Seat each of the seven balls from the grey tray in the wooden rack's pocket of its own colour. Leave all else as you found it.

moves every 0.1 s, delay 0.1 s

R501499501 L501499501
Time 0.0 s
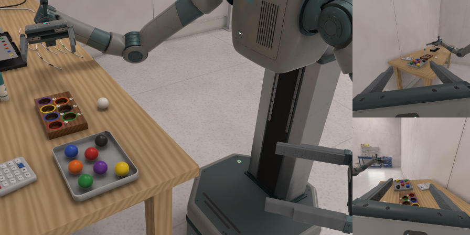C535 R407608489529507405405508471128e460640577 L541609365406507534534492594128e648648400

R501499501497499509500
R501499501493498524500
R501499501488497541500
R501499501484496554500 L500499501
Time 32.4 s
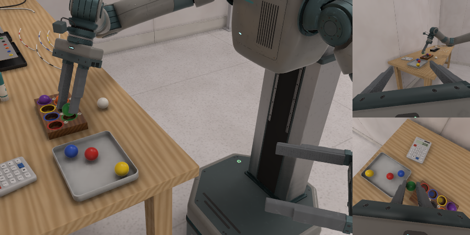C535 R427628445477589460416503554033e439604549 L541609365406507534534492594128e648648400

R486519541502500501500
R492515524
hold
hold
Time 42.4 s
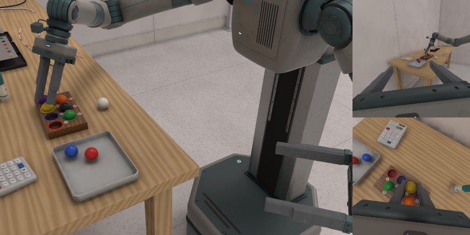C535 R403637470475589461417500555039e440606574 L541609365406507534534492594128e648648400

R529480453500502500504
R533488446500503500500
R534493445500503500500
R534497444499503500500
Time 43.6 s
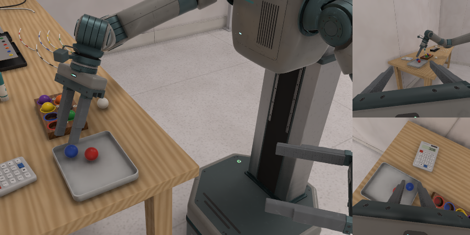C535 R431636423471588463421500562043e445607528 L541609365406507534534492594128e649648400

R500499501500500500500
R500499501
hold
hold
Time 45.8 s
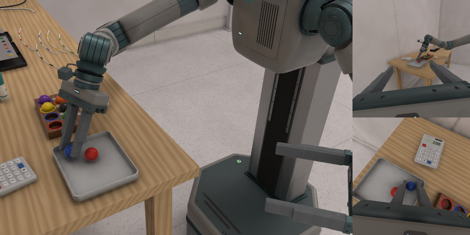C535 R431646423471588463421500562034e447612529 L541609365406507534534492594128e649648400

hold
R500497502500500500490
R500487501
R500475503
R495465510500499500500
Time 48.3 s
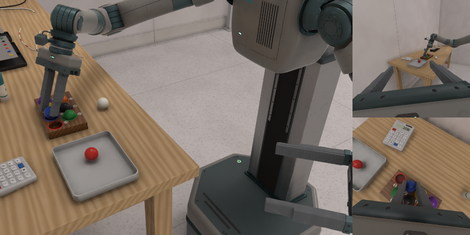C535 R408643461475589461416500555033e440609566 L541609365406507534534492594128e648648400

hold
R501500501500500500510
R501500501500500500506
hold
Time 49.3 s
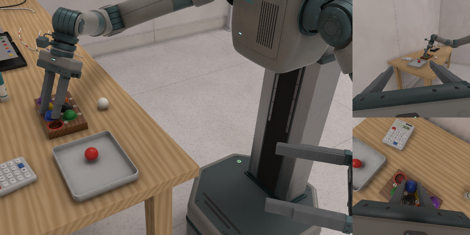C535 R408643461474589461416500555039e440610567 L541609365406507534534492594128e648648400

R518467481
R529473469
R536480460500500500504e500496455
R541488456e503500452
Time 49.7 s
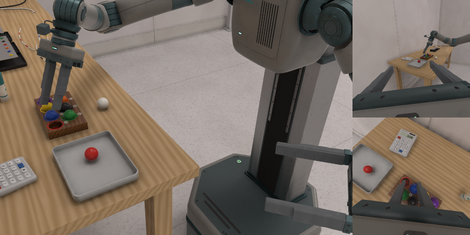C535 R413633456474588461416500555039e438605560 L541609365406507534534492594128e649648400

R543493454e506502449
R543497454e508502450
R543500454e511504450
R542504454
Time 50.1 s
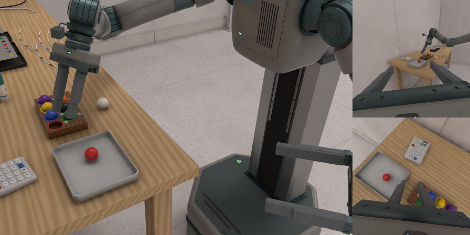C535 R427630440474589461416500555043e440605543 L541609365406507534534492594128e648648400

R541508456
R535514463
R526516473499500500500
R516513485
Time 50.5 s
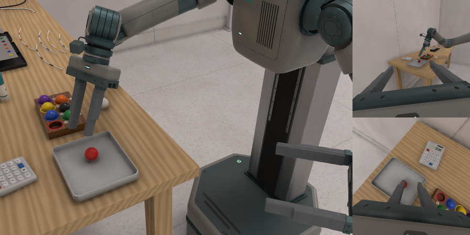C535 R441633425474589461416499555043e445606528 L542609365406507534534492594128e649648400

hold
R502501499
hold
hold
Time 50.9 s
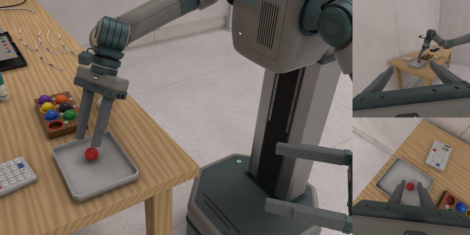C535 R445636420474588461416500555043e447608524 L541609365406507534534492594128e649648400

R501512501
R501523501
R501529501
R500523501
R500514501
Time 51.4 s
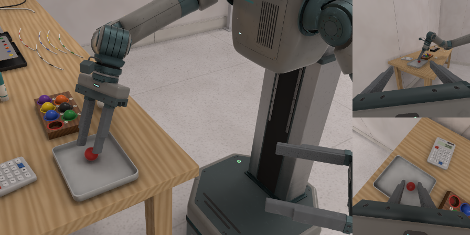C535 R445642420475588461416500555043e448612525 L541609365406507534534492594128e649648400

R500507502
R500502501
hold
hold
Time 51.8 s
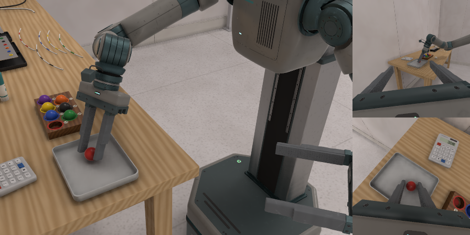C535 R445646420474588461416500555043e448614526 L541609365406507534534492594128e649648400

R501499501500500500486
hold
hold
hold
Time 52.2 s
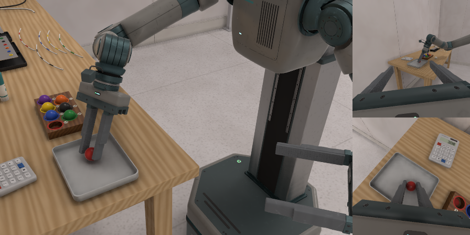C535 R445647420474588461416500555034e448614526 L541609365406507534534492594128e648648400

R500499501500500500494
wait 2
R500487501500500500490
R499475503
R493464509
R484462518e490483508
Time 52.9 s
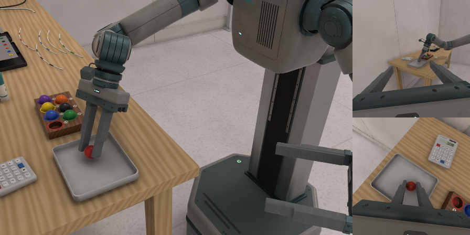C535 R445643420474588461416500555033e448612525 L541609365406507534534492594128e649648400

R472467529e486484522
R464475537e485488533
R457484543e485491542
R455491545e488496545
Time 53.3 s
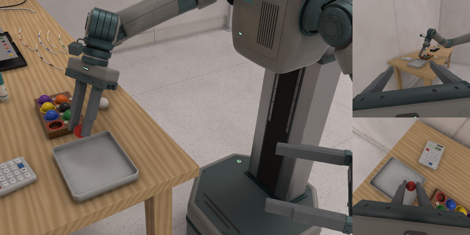C535 R437632428474589461416500555033e443606532 L541609365406507534534492594128e649648400

R455498546
R456504545
R463510538
R471513530
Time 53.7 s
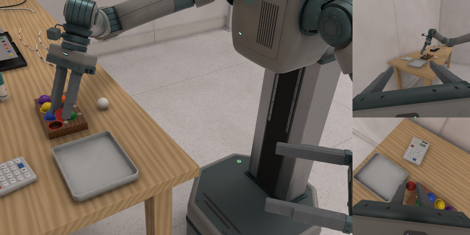C535 R422631443475589461416500555033e439605547 L541609365406507534534492594128e649648400

R484511518
hold
R498501503
hold
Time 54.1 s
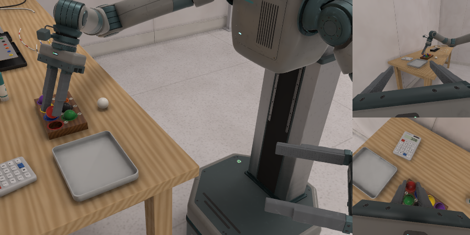C535 R414635450475589461416500555033e439606555 L541609365406507534534492594128e649648400

hold
hold
R500510502
R501520502
R501526502
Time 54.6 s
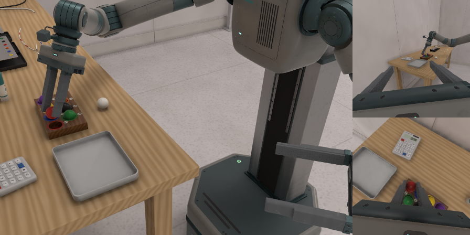C535 R414636450475589461416500555033e439606555 L541609365406507534534492594128e648648400

R501522501
R500513501
R500506501
hold
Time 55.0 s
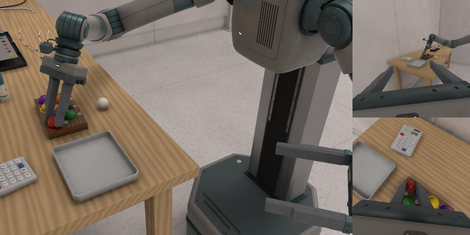C535 R414644450475589461416500555033e440610557 L541609365406507534534492594128e649648400

R500500501499500500510
R501499501499500500506
hold
R501499501500500500500
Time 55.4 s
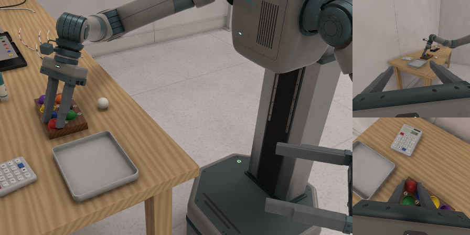C535 R414644450475588461416500555039e441611557 L541609365406507534534492594128e649648400

hold
hold
R500486501
R500473502
R503460503
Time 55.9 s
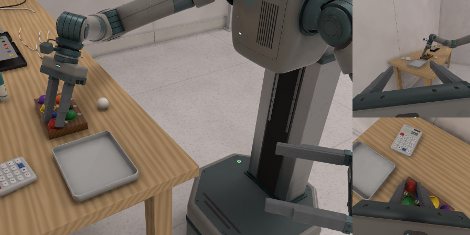C535 R414642450475588461416500555039e440610557 L541609365406507534534492594128e649648400

R506456506500500500529
R511453510
R515452514500500500540e494481501
R520454518500500500530
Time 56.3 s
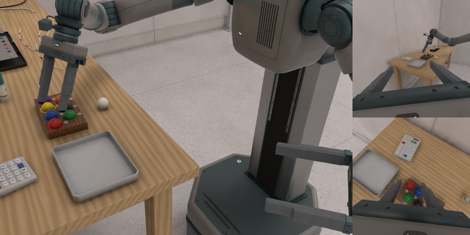C535 R416627452474588461416500555082e438603556 L541609365406507534534492594128e648648400

R522456520500500500540e493475508
R521463520500500500529e493473511
R518470517e494474511
R512482511e496482507
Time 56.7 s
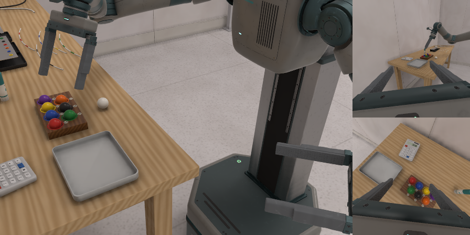C535 R423613458474588460416500555128e436596559 L541609365406507534534492594128e648648400

R506491507501500499500e498491503
R502497503
hold
hold
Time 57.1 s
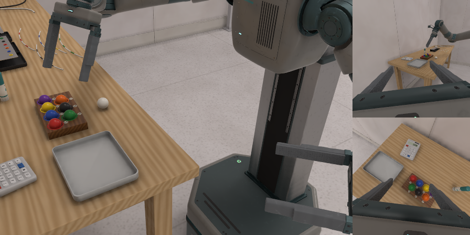C535 R425610460474588461416500555128e435591561 L541609365406507534534492594128e649648400

hold
hold
hold
hold
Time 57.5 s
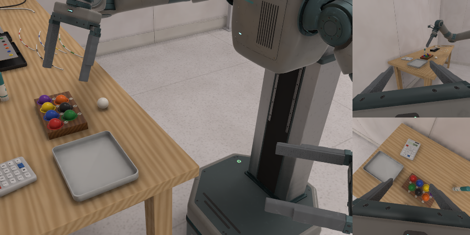C535 R425610460475589461416500555128e435591561 L541609365406507534534492594128e648648400

hold
hold
hold
hold
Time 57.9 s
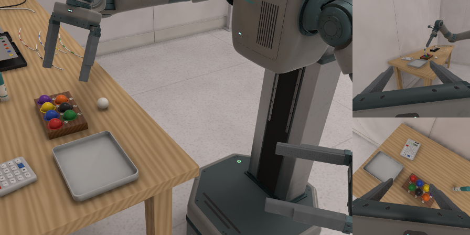C535 R425610460475589461416500555128e435591561 L541609365406507534534492594128e649648400

done
